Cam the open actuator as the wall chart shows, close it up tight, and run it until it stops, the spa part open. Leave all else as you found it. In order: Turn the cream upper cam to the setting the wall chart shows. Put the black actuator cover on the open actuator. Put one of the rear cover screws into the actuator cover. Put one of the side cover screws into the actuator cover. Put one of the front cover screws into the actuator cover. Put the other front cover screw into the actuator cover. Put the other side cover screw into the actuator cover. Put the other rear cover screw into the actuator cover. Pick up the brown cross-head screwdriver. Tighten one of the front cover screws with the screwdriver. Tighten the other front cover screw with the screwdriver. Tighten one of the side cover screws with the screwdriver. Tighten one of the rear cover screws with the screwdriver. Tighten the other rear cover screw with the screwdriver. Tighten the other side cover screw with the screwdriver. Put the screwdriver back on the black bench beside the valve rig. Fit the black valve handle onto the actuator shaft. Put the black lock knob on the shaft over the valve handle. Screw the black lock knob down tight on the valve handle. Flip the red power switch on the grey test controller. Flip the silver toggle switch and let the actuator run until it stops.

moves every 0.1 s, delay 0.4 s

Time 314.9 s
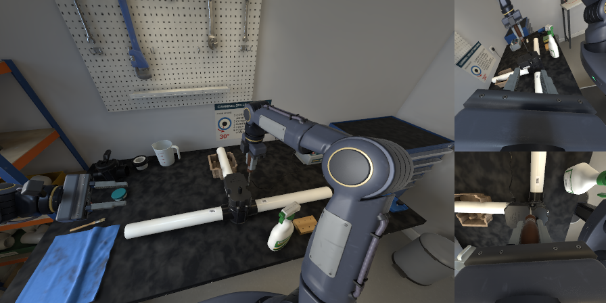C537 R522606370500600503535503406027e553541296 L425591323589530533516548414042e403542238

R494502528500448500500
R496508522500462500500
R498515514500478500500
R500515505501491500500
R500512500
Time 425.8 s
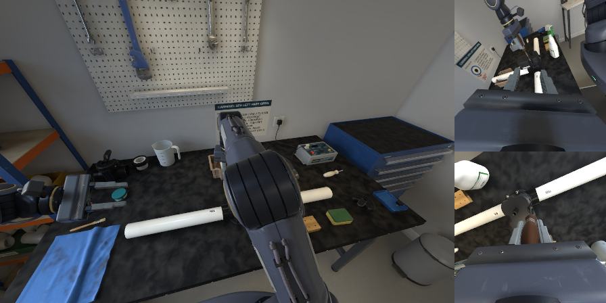C537 R501614363501600499400501499027e511543287 L425591323589530533516548414042e403542238

R501499499500439500500
R501499499500440500500
R501499499500439500500e515499505
R501500499501441500500
R500499499501439500500
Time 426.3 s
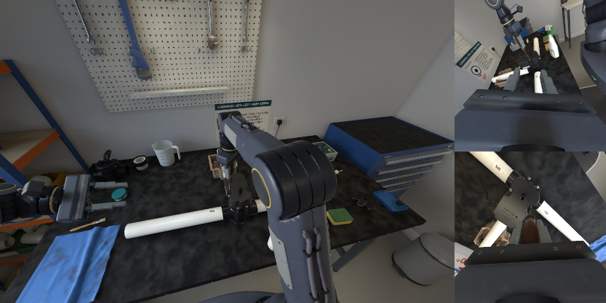C537 R501614364501600500465500406027e524540290 L425591323589530533516548414042e403542238

R501499500500439500500
R501499500500439500500e512501507
R501500499500440501500
R500499498500440501500
R501499499500443500500
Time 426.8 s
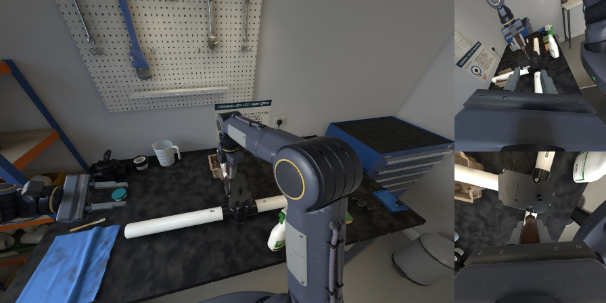C537 R501614364501600501559501419027e531539292 L425591323589530533516548414042e403542238

R501499499500464500500
R500499499500486500500
hold
hold
R502505499
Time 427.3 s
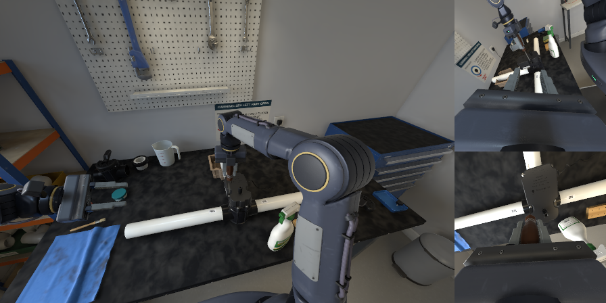C537 R501614364499600501599501514027e538540295 L425591323589530533516548414042e403542238

R502509499500504500500e494501501
R501509499499525500500e490500499
R501509498499547500500e487500497
R501509498499560500500
R501509498499562500500
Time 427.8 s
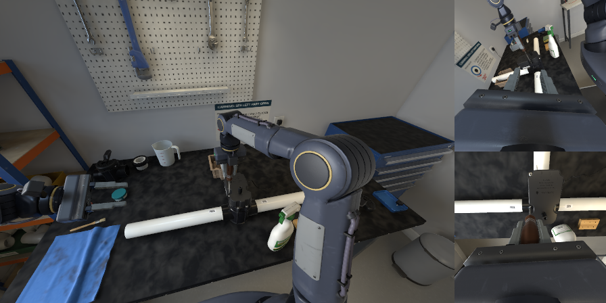C537 R501615364499600501597501526027e539540296 L425591323589530533516548414042e403542238

R502509498499562500500
R502509498499563500500e482500495
R502509498499564500500e480501495
R502509498499562500500e480502495
R502509498499563500500e480503496
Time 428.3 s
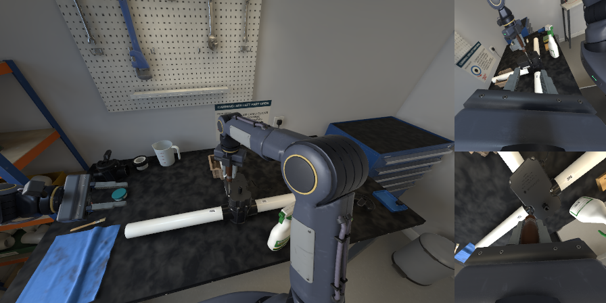C537 R501615364499600501588501453027e534540294 L425591323589530533516548414042e402543238

R502509498498562500500e479503496
R502509498498562500500e478504497
R502509498499562500500e477505496
R501509497499563499500e476506496
R502509497499563500500e475507497
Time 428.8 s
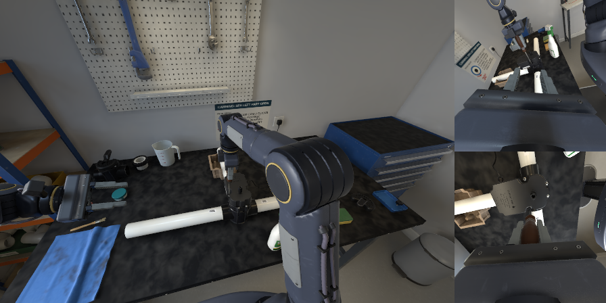C537 R501615364500600502486502401027e523540290 L425591323589530533516548414042e403542238

R502509498498563500500e474508497
R502509498498563500500e473510498
R502509498498563499500e473512498
R502509497499563499500e473513498
R502509498499563499500e472514499
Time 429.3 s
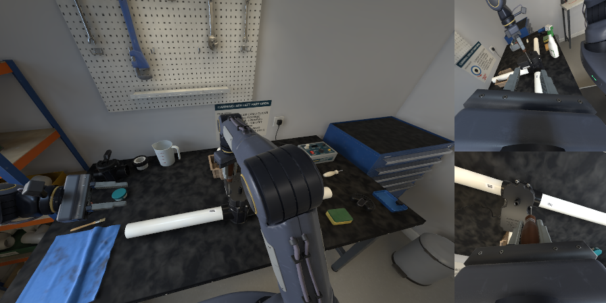C537 R501615364500600501410501456027e515541288 L425591323589530533516548414042e403542238

R502509498499563499500e472516500
R502509498498561500500e473517501
R502509498498562500500
R502509498498563499500
R501509497498563499500
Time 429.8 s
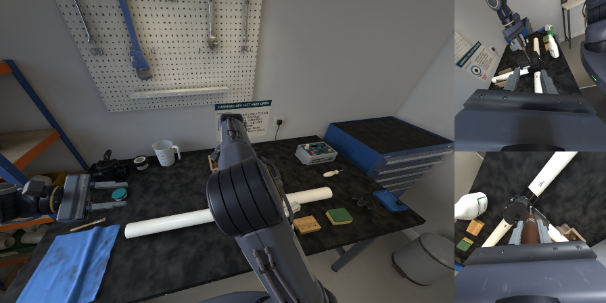C537 R501615364500600501421499562027e503546286 L425591323589530533516548414042e403542238

R502509497498563499500e475522503
R502509497498563499500e475524504
R502509498498563500500e477524505
R502509498498562500500
R502509498498563500500
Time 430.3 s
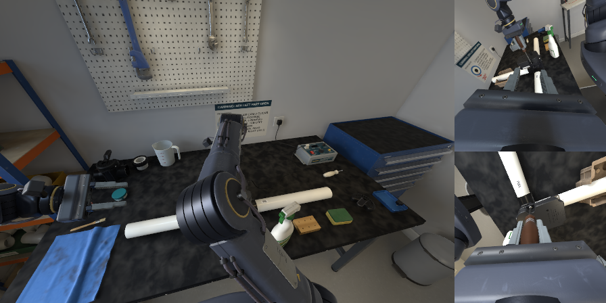C537 R501616364499600501529499596027e490555286 L425591323589530533516548414042e403542238

R501509498498559499500
R501509498498538499500e488517505
Re493511504
R502509498498504500500
hold
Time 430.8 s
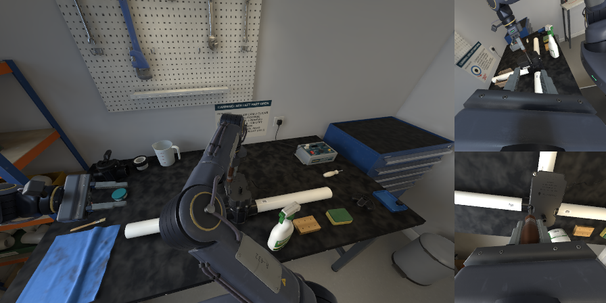C537 R501616364499600502596501528027e482563288 L425591323589530533516548414042e403542238

R502508498
R501502499499500499500
R501497500499495499500
R501495499499475500500
R502496498500453500500e511485497
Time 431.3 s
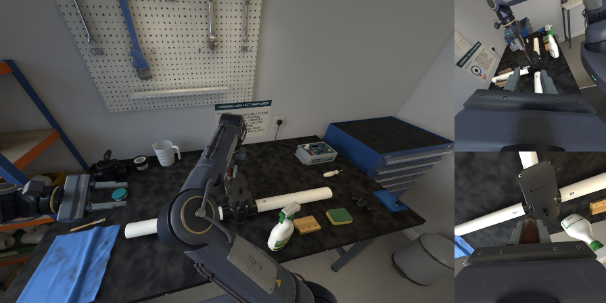C537 R501616364499600502600501495027e480566289 L425591323589530533516548414042e403542238

R501498498501441500500e513483496
R501499499500441500500
R501499499500439500500
R502499499500439501500e517483498
R501499499500440501500
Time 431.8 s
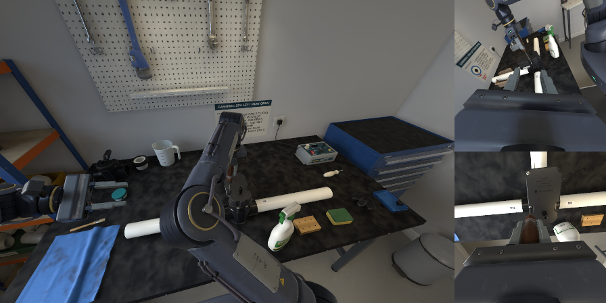C537 R501615363499600500595501530027e483563288 L425591323589530533516548414042e403542237

R502499499500439500500
R502499499500439500500e520486500
R502499499500439500500
R501500499500440500500
R501499499500439500500
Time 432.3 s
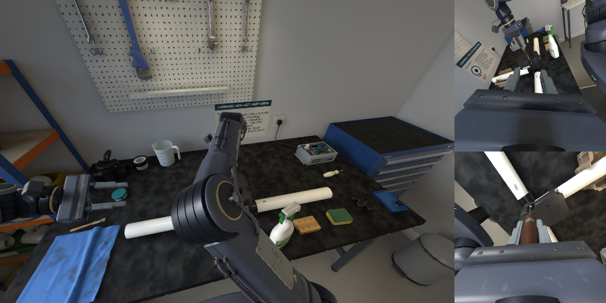C537 R501615363499600499518501598027e492554286 L425591323589530533516548414042e403542238

R502499499500440501500e521489502
R502499499500441501500
R501500499500440500500
R501499500500440500500
R502499500500440500500e520494504
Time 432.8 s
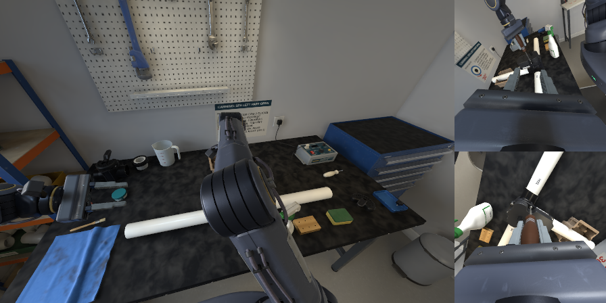C537 R501615363501600499414501551027e506545286 L425591323589530533516548414042e403542238

R502499499500440500500
R501499499500440500500
R501499499500440501500e519497505
R501499499500439501500
R501500499501439500500
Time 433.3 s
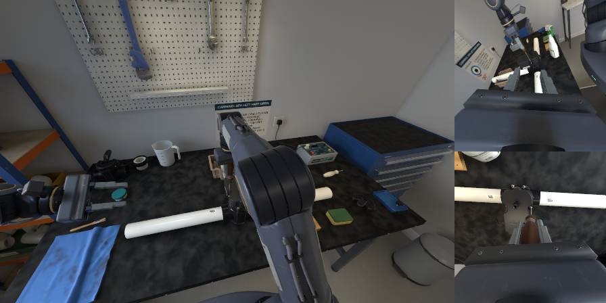C537 R501615364501600499410501457027e515541288 L425591323589530533516548414042e403542238

R501500500501440500500
R501499499500439500500e514499506
R501498499500439500500
R500499499500438500500
R501500499500440500500
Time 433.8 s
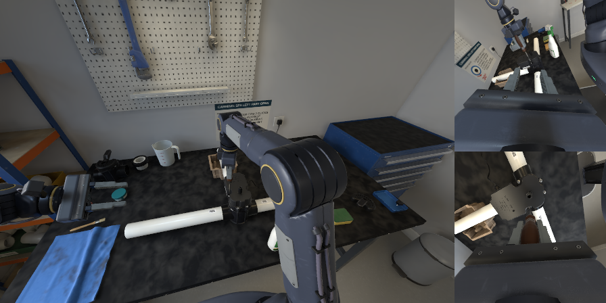C537 R501615364501600501507501400027e527539291 L425591323589530533516548414042e403542238

R501499499500439501500e512502506
R501499499500441501500
R500499499500444500500
R501499499501464500500
R501499499500485500500
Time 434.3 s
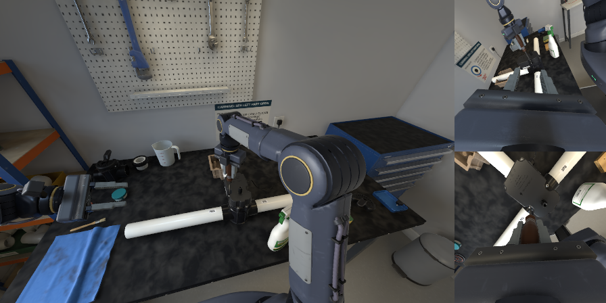C537 R501615364500600501588500452027e534540294 L425591323589530533516548414042e403542238

hold
hold
R500504499
R500508499500504500500
R501509499500524500500
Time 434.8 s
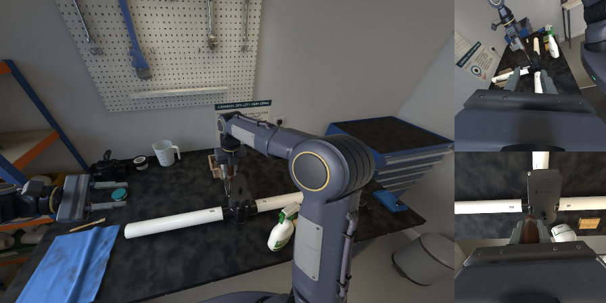C537 R501614363499600500597500525027e538540295 L425591323589530533516548414042e403542238

R501509498500547500500e488499496
R501509498500560500500e484499494
R501509499499563500500e483500494
R502509499499562500500e484500496
R502509498499562500500e484500495
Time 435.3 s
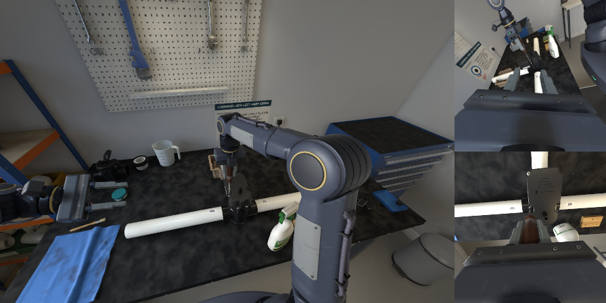C537 R501616364499600500599500514027e537540296 L425591323589530533516548414042e403542238

R502509498499563500500e483501495
R502509498499562500500e482502495
R502509498499563500500e480503495
R502509497499563500500e479503495
R502509498499564500500e477504496
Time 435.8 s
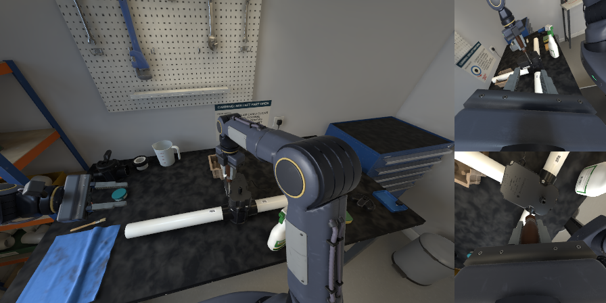C537 R501616364500600502559501419027e530539292 L425591323589530533516548414042e402543238

R502509498498563500500e476505497
R502509498498563500500e475507497
R502509498499564500500e475508497
R502509497499563500500e474509497
R502509497498563500500e473511498
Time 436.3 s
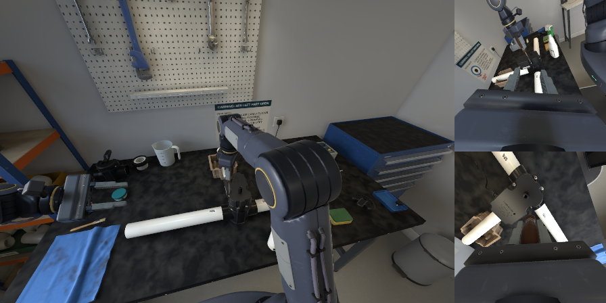C537 R501616364500600502456502410027e521540289 L425591323589530533516548414042e403543238

R502509498498562500500e473512499
R502509498498564500500e473514499
R502509497498564500500e473515499
R501509497498564499500
R501509497498562499500
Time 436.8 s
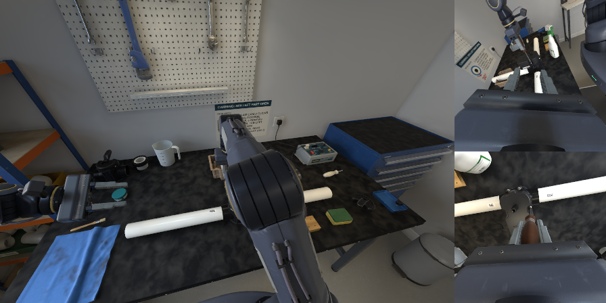C537 R501616364500600501400500499027e509543287 L425591323589530533516548414042e403542238

R501509497498563500500
R502509497498563500500e474519502
R502509497498563500500e474522503
R501509497498564500500e476522504
R501509498498564500500e478522505
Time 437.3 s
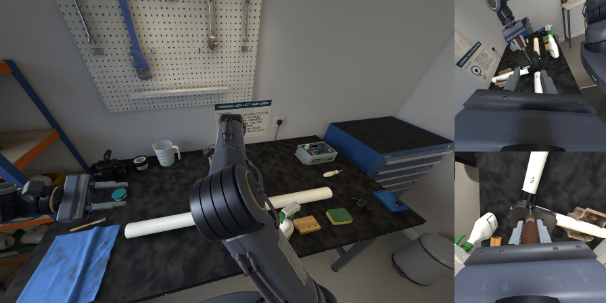C537 R501616364500600501454499589027e497549286 L425591323589530533516548414042e403542238

R501509498498563500500e479522506
R501509498498563500500e481523506
R501509498498562500500e482523506
R502509498498560501500e484522506
R502509498499539501500
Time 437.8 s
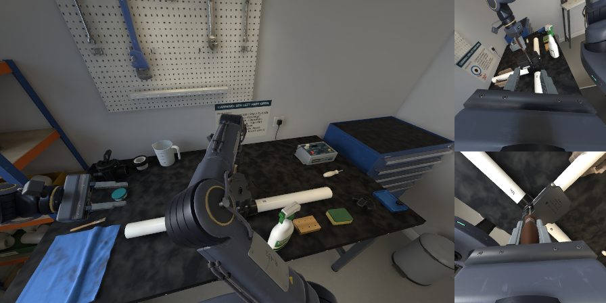C537 R501616364499600501559499581027e487558286 L425591323589530533516548414042e403542238

R501509498499516500500
hold
hold
hold
R501502499
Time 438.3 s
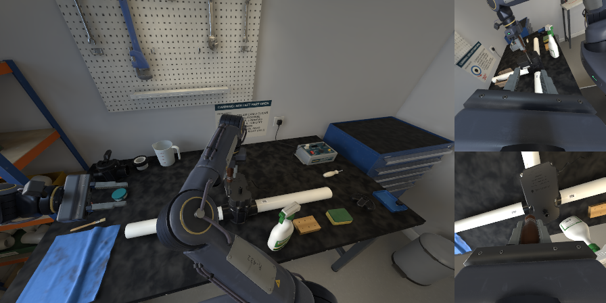C537 R501616364499600502600501498027e480567289 L425591323589530533516548414042e403542238

R501497500499496500500
R501495500499475500500
R501496499500453500500
R501497498500442501500e513483496
R501499498500439500500
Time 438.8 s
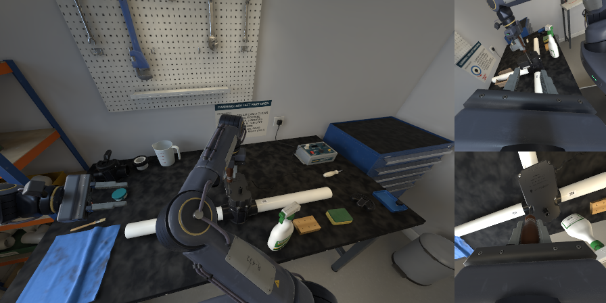C537 R501616364500600502600501495027e479567289 L425591323589530533516548414042e403542238

R501499499501439500500
R501499499500440501500
R502499499500440500500e518484500
R502499500500439500500
R501499499500438500500e519486500
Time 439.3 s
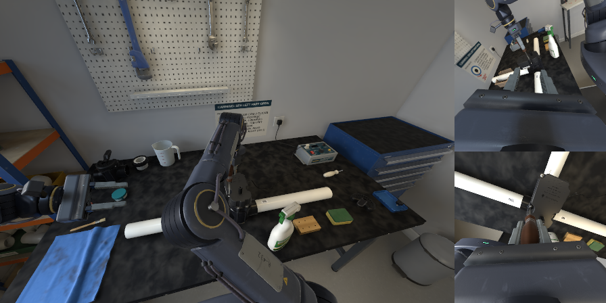C537 R501615363499600500567501574027e487558286 L425591323589530533516548414042e403542238

R502499499500440501500
R502500499500440501500
R502499499500439500500e521488502
R502499499500440500500
R501499499500439500500
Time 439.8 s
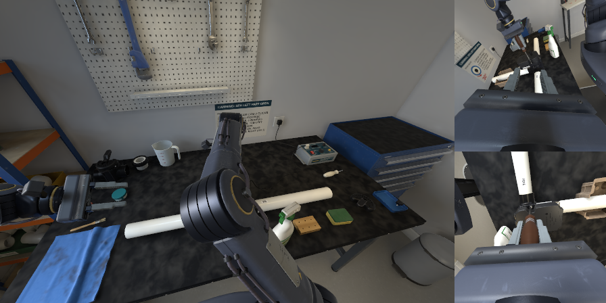C537 R501615363500600499465501594027e498549286 L425591323589530533516548414042e403542238

R501499499500438500500e521491503
R502499499500440500500
R502500499500440500500
R501500500500439500500e521494505
R501499500500439501500
